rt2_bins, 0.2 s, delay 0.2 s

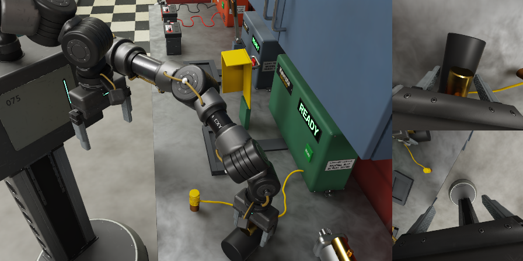R 387 13 379, 0 0 -100, 0 -100 0, 110. L 692 190 54, 0 -4 -100, -99 12 0, 80. Camera 888 -311 854, -47 60 -65, 79 61 0

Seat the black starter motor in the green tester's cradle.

0 128 128 128 128 128 128 0 128 128 128 128 128 128 93
